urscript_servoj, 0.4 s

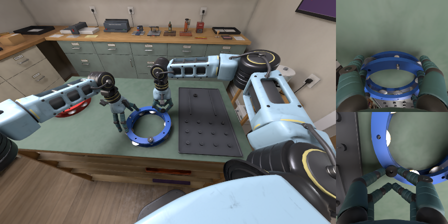R joints 101 43 -107 94 -82 80 162, 504 -194 58, 0 0 -100, 39 92 0, 20, tips 18 -19 131, 19 17 130, -19 7 127, -19 -7 127. L joints 95 9 -103 64 -69 78 14, 517 -13 47, -13 -17 -98, 79 -61 0, 112, tips 19 66 131, 19 -66 131, -19 -66 131, -19 66 131. Torso joints 681. Base. Head -26 49. Camera 120 -36 498, 59 -29 -76, -44 -90 0
servoj([1.7714, 0.7498, -1.8657, 1.6464, -1.4392, 1.4045, 2.8336]) # right
rq_move(210) # right
set_thumb([0.018, -0.019, 0.131]) # right
set_index([0.019, 0.017, 0.130]) # right
set_middle([-0.019, 0.007, 0.127]) # right
set_ring([-0.019, -0.007, 0.127]) # right
servoj([1.6503, 0.1560, -1.7954, 1.1161, -1.1962, 1.3566, 0.2404]) # left
rq_move(0) # left
set_thumb([0.019, 0.066, 0.131]) # left
set_index([0.019, -0.066, 0.131]) # left
set_middle([-0.019, -0.066, 0.131]) # left
set_ring([-0.019, 0.066, 0.131]) # left
set_torso([0.681])
set_base([0.000, 0.000, 0.0000])
set_head([-0.4598, 0.8561])

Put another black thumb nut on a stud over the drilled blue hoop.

servoj([1.7490, 0.7211, -1.8409, 1.6218, -1.4457, 1.4120, 2.3790]) # right
rq_move(196) # right
set_thumb([0.018, -0.021, 0.131]) # right
set_index([0.019, 0.019, 0.130]) # right
set_middle([-0.019, 0.011, 0.127]) # right
set_ring([-0.019, -0.009, 0.127]) # right
servoj([1.6388, 0.1471, -1.8097, 1.1111, -1.2110, 1.3417, 0.2491]) # left
set_middle([-0.019, -0.051, 0.135]) # left
set_ring([-0.019, 0.057, 0.134]) # left
set_torso([0.680])
